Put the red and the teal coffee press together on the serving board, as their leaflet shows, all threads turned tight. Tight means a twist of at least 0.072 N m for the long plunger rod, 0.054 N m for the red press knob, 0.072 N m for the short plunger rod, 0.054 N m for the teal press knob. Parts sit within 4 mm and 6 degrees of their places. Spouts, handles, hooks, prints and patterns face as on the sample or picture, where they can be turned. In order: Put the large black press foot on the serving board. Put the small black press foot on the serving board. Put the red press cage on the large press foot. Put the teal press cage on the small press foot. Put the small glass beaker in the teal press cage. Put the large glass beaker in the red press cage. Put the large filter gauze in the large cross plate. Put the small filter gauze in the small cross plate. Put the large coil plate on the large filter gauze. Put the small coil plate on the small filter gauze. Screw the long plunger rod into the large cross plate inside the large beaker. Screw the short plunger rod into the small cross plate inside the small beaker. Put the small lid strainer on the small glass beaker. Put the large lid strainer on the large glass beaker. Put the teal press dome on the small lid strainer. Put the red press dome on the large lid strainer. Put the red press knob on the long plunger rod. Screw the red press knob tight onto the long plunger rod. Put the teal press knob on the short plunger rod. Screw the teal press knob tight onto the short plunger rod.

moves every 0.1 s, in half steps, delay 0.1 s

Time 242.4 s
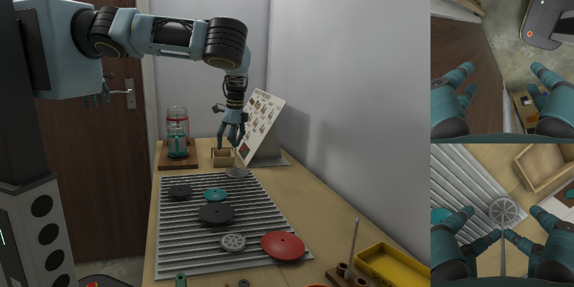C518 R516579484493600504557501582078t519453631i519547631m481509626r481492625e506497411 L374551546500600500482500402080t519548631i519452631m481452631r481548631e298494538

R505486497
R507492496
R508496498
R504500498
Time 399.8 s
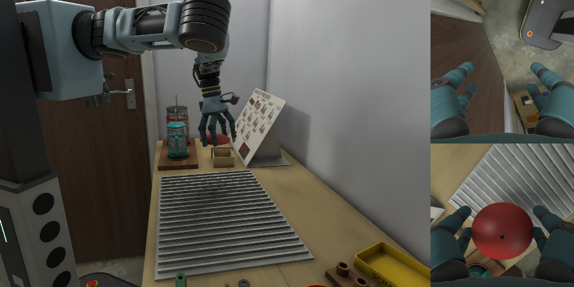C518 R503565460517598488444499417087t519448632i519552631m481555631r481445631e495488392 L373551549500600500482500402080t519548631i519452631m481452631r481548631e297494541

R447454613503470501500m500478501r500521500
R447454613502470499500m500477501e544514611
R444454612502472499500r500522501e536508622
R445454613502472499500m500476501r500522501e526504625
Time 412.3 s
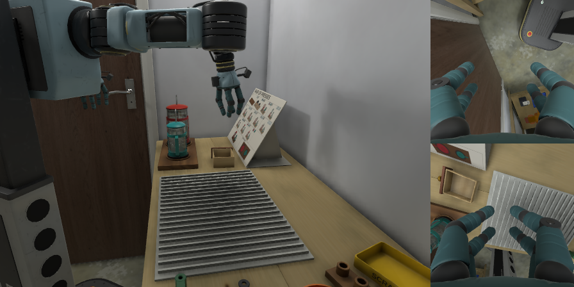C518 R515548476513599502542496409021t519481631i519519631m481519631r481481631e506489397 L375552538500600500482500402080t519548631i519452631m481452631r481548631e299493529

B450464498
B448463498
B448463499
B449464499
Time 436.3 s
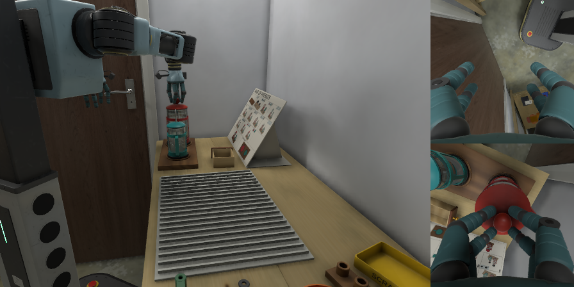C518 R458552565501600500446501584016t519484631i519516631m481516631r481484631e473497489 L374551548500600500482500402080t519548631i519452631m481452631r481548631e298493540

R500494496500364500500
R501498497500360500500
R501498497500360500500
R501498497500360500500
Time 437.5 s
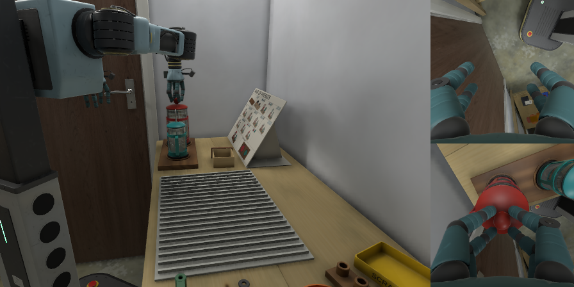C518 R458551564500600500490500401016t519484631i519516631m481516631r481484631e474495489 L374551548500600500482500402080t519548631i519452631m481452631r481548631e298493540

R501498497500360500500
R501500497501360502500
R501500497501360502500
R501498497501360502500
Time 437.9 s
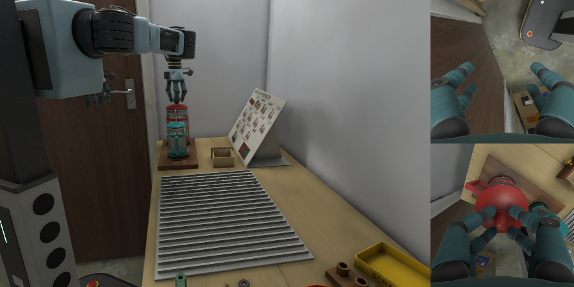C518 R457551564500600500567500426016t519484631i519516631m481516631r481484631e474494489 L374551548500600500482500402080t519548631i519452631m481452631r481548631e298493540

R501498497500360500500
R500498496502360499500
R500498496502360499500
R501498497500360500500
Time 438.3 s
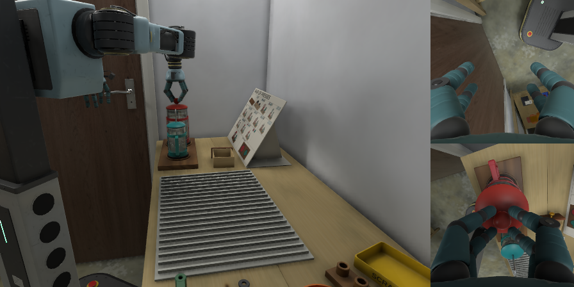C518 R457551564500600499600500501016t519484631i519516631m481516631r481484631e474494489 L374551548500600500482500402080t519548631i519452631m481452631r481548631e298493540

R501498497500360500500
R501500497500360500500
R501500497500360500500
R500500496500360500500
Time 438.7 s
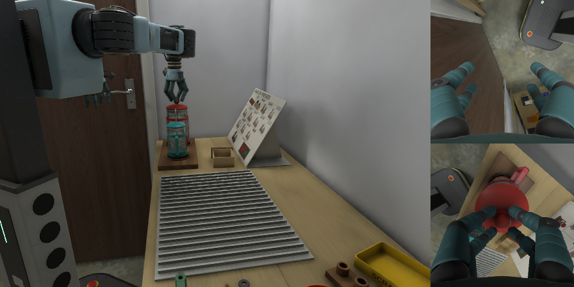C518 R458551565500600500566500575016t519484631i519516631m481516631r481484631e474493489 L374552548500600500482500402080t519548631i519452631m481452631r481548631e298493540

R500498496500368500500
R500498496500408500500
R501498497498452501500
hold
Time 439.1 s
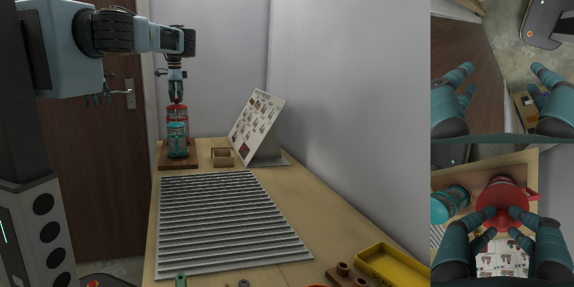C518 R457551564501600500496500600016t519484631i519516631m481516631r481484631e474493489 L374551548500600500482500402080t519548631i519452631m481452631r481548631e298493540

R501500497500496500500
hold
hold
hold
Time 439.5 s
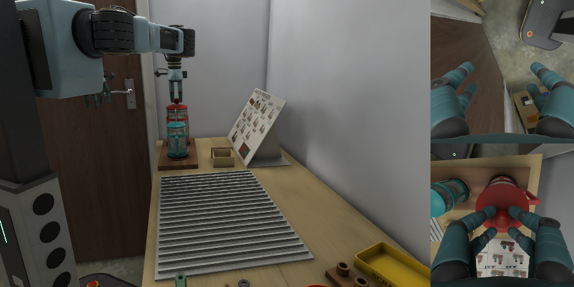C518 R457551565500600500489500599016t519484631i519516631m481516631r481484631e474493489 L374552548500600500482500402080t519548631i519452631m481452631r481548631e298493540

R500498496t500505500i500496500m500495500r500505500
hold
Rt500505500m500495500r500505500
Rt500505500i500496500m500495500r500505500
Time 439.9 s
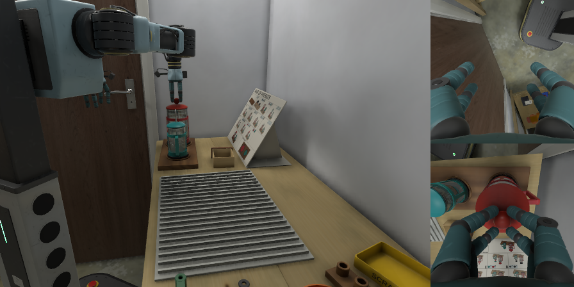C518 R458551564500600500489500599009t519488631i519514631m481513631r481488631e474493489 L374552548500600500482500402080t519548631i519452631m481452631r481548631e298493540

Rt500505500m500495500r500505500
Rt500505500i500496500m500495500r500505500
Rt500504500i500496501m500495500r500505500
hold
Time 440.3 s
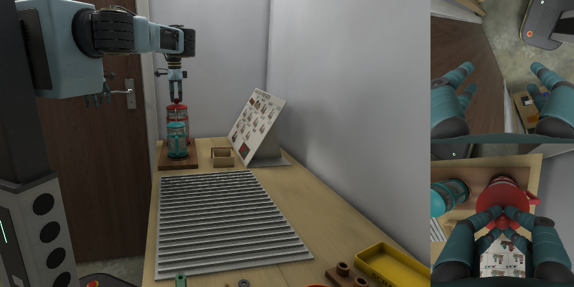C518 R457551564500600500489500599001t519493631i519510631m481508631r481492631e474493489 L374551548500600500482500402080t519548631i519452631m481452631r481548631e298493540

Rt499509495i500487494m500486493r500514493
Rt499520488i500472482m500470481r500529481
Rt500527482i500463472m500462470r500538470
Rm500463471
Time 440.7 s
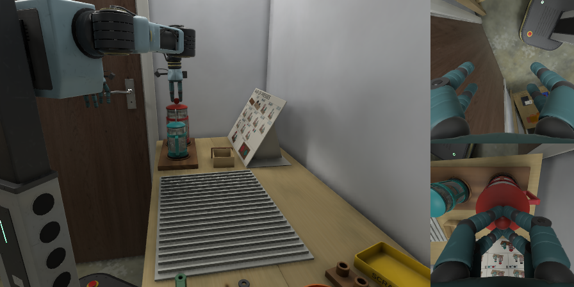C518 R458551564500600500489500599000t519496630i519507630m481506631r481495631e474493489 L374552548500600500482500402080t519548631i519452631m481452631r481548631e298494540

Ri500466474r500536472
Rt499524485
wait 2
R500500496
R501504497
R501506497500524500500
R501506497500570500500
R501506497500610500500
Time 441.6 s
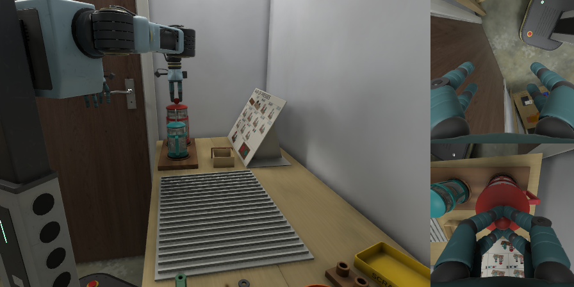C518 R457551564500600500492500600000t519497630i519507630m481505631r481496631e474493489 L374551548500600500482500402080t519548631i519452631m481452631r481548631e298493540

R501504497500632500500
R501504497500640500500
R503504496500642500500
R503504496500642500500
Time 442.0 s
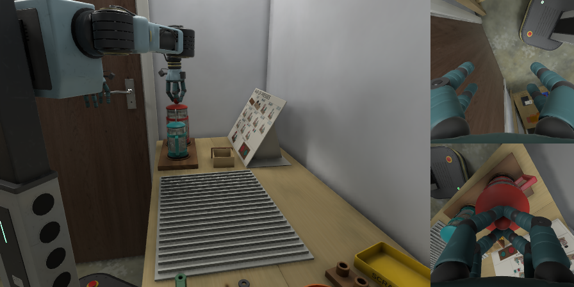C518 R457551564500600499558500581000t519497630i519507630m481505631r481496631e473493490 L374552548500600500482500402080t519548631i519452631m481452631r481548631e299494540

R503504496500642500500
R503504496500642500500
R503504496500640500500
R503504496500640500500
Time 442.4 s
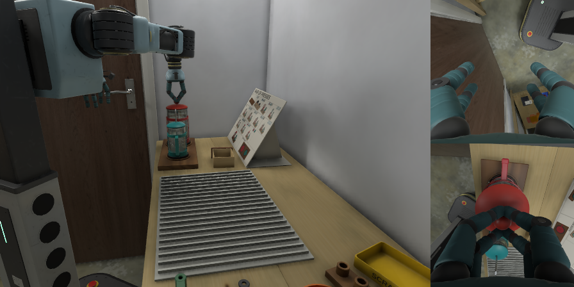C518 R457551564500600499599500510000t519497630i519507630m481505631r481496631e473494490 L374552548500600500482500402080t519548631i519452631m481452631r481548631e298494540

R503504496502642499500
R503504496502642499500
R503504496500642500500
R500504496500642500500
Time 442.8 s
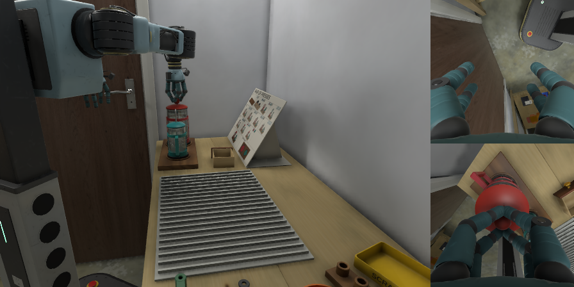C518 R457551565500600500574500433000t519497630i519507630m481505631r481496631e474494489 L374552548500600500482500402080t519548631i519452631m481452631r481548631e298494540

R500504496500642500500
R500504496500642500500
R503504496500640500500
R503504496500640500500e496512500
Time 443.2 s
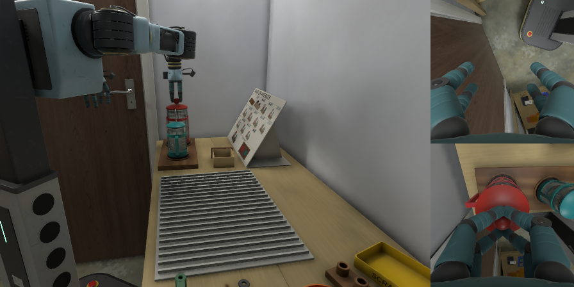C518 R457551565500600501499501400000t519497630i519507630m481505631r481496631e474494489 L374552548500600500482500402080t519548631i519452631m481452631r481548631e298494540

R500504496500642500500
R500506496500642500500
R500504496500642500500
R501504497500642500500
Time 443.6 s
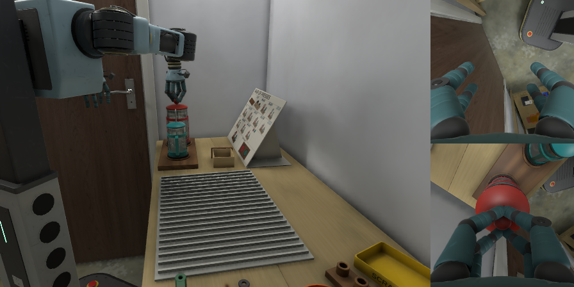C518 R457551564500600501425501434000t519497630i519507630m481505631r481496631e474496489 L374551548500600500482500402080t519548631i519452631m481452631r481548631e298494540

R501504497500642500500
R501504497501642502500
R500504496501640502500
R501504497501640502500
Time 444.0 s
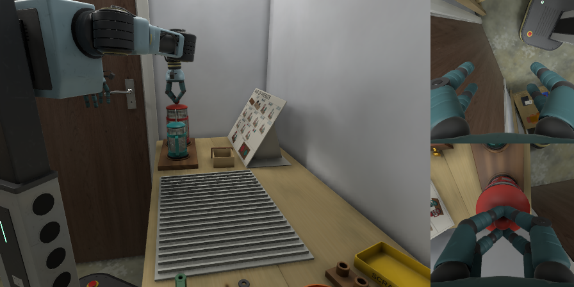C518 R457551565501600500401501512000t519497630i519507630m481505631r481496631e474496489 L374551548500600500482500402080t519548631i519452631m481452631r481548631e298494540

R501504497498642501500
R501504497498616501500
R500504496500572500500
hold
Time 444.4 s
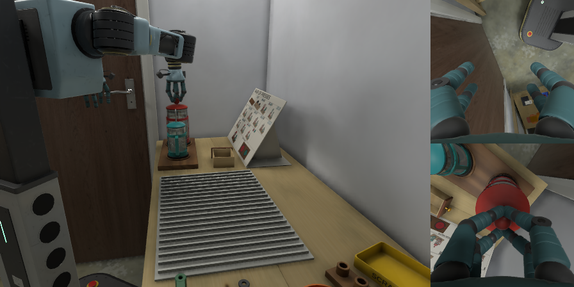C518 R457551564500600500440500580000t519497630i519507630m481505631r481496631e473497489 L374551548500600500482500402080t519548631i519452631m481452631r481548631e298494540

R503504496500510500500
hold
R501504497
hold
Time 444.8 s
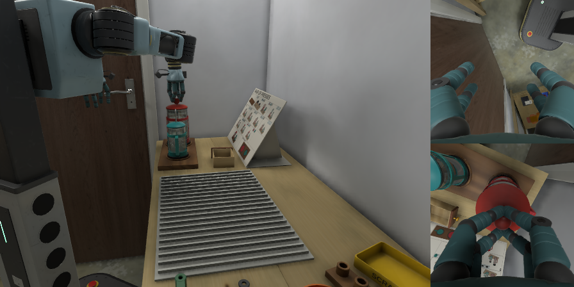C518 R457551564500600500452500587000t519497630i519507630m481505631r481496630e473497489 L374551548500600500482500402080t519548631i519452631m481452631r481548631e298494540

Rt499523484m500464472r500535472
Rt499515490i500474483m500473481r500526482
Rt499500498i500493495m500493495r500506495
Rt499488501i500507500m500509500r500490500
Rt500488502i500509501m500510501r500489501
Rt500490502i500509502
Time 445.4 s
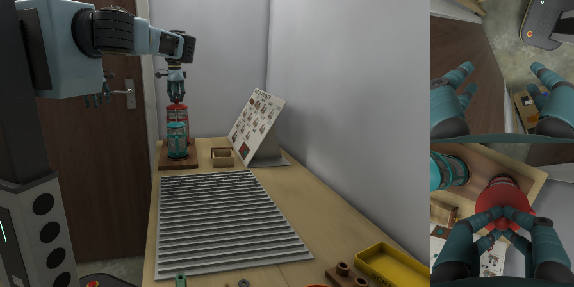C518 R457552565500600500452500587002t519491630i519509629m481508630r481492630e473497489 L374552548500600500482500402080t519548631i519452631m481452631r481548631e298494540

Rt500495501i500507502m500506501r500493501
Ri500503501r500497500
Ri500501500r500499500
hold
Rt500501500
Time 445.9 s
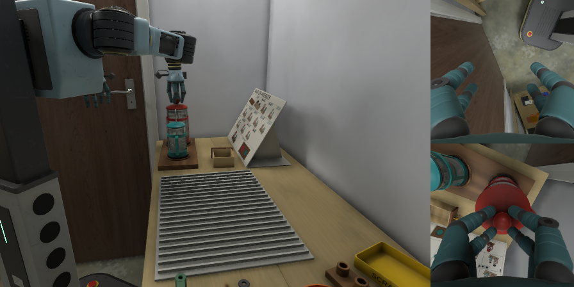C518 R457552564500600500452501588016t519484631i519516631m481516631r481484631e473497489 L374551548500600500482500402080t519548631i519452631m481452631r481548631e298493540

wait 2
R500496496500454500500
R500492496500406500500
R501492497500372500500
R501494497500364500500
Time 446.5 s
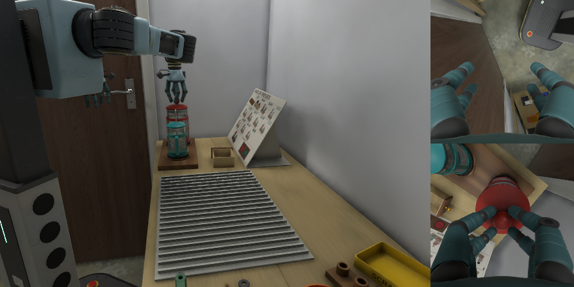C518 R457551564500600500426501567016t519484631i519516631m481516631r481484631e473497489 L374551548500600500482500402080t519548631i519452631m481452631r481548631e298493540

R501498497500362500500
R500500496500360500500
R500500496500360500500
R500498496500360500500
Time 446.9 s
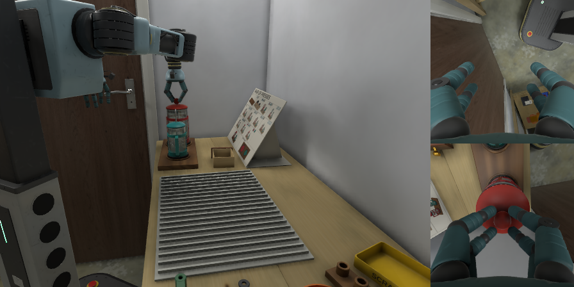C518 R457551564500600500400500490016t519484631i519516631m481516631r481484631e474496489 L374551548500600500482500402080t519548631i519452631m481452631r481548631e298493540

R501498497500360500500
R501498497500360500500
R501498497500360500500
R500498496500360500500
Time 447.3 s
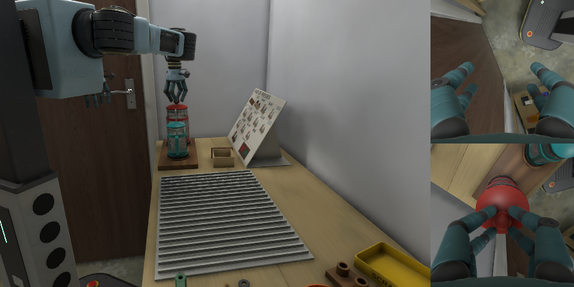C518 R458551564500600500441500419016t519484631i519516631m481516631r481484631e474495489 L374551548500600500482500402080t519548631i519452631m481452631r481548631e298493540

R500500496500360500500
R500500496501360502500
R501500497501360502500
R501498497500360500500
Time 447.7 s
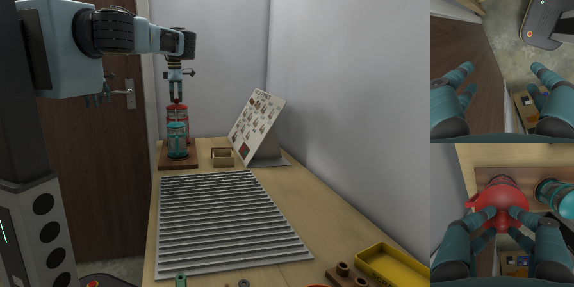C518 R457551564500600500521500402016t519484631i519516631m481516631r481484631e474495489 L374551548500600500482500402080t519548631i519452631m481452631r481548631e298493540

R501498497500360500500
R500498496500360500500
R500498496500360500500
R501498497501360502500
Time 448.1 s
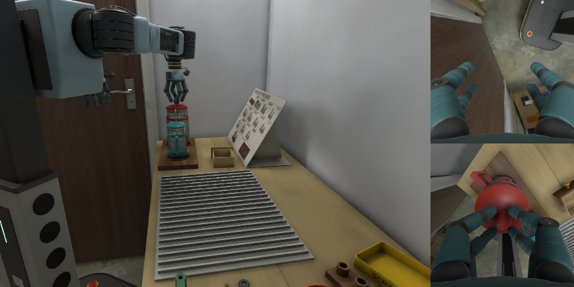C518 R457551564500600499587500450016t519484631i519516631m481516631r481484631e474494489 L374552548500600500482500402080t519548631i519452631m481452631r481548631e298493540

R501500497501360502500
R503500496500360500500
R503500496502360499500
R501498497500360500500
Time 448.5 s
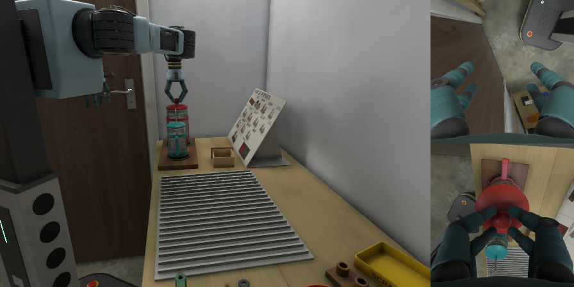C518 R457551564500600499595500532016t519484631i519516631m481516631r481484631e474494489 L374552548500600500482500402080t519548631i519452631m481452631r481548631e298493540

R501498497500360500500
R500498496500360500500
R500498496501360502500
R500498496500368500500
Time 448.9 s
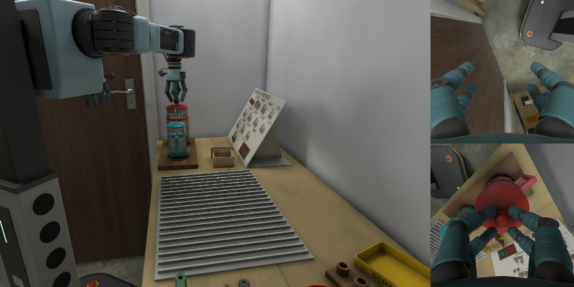C518 R458551564501600500540500592016t519484631i519516631m481516631r481484631e474493489 L374552548500600500482500402080t519548631i519452631m481452631r481548631e298493540

R501500497500406500500
hold
hold
R500498496
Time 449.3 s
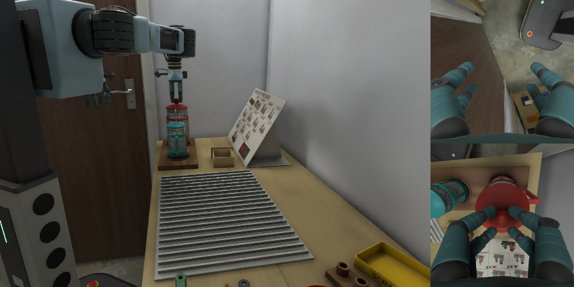C518 R458551565500600500489500599016t519484631i519516631m481516631r481484631e474493489 L374551548500600500482500402080t519548631i519452631m481452631r481548631e298493540

R500498496
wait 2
Rt500505500i500495500m500494500r500505500
hold
Rt500505500i500495500m500494500r500505500
Rt500505500i500495500m500494500r500505500
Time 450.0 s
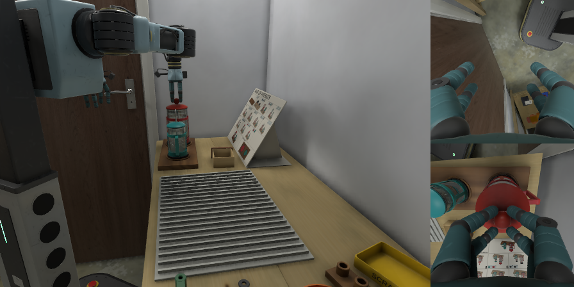C518 R458551564500600500489500599009t519488631i519513631m481513631r481487631e474493489 L374552548500600500482500402080t519548631i519452631m481452631r481548631e298493540

Rt500505500i500495500m500494500r500505500
Rt500506500i500495500m500494500r500505500
Ri500499500r500505500
Rt500510495i500486493m500485492r500514493
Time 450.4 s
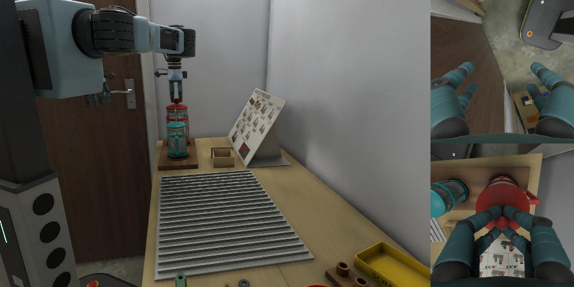C518 R458551564500600500489500599000t519493632i519509632m481508632r481491631e474493489 L374552548500600500482500402080t519548631i519452631m481452631r481548631e298493540

Rt500518488i500472482m500472481r500527482
Rt500527482i500461471m500461469r500537471
Rt499525483
Rt499520488i500469480m500469478r500529480
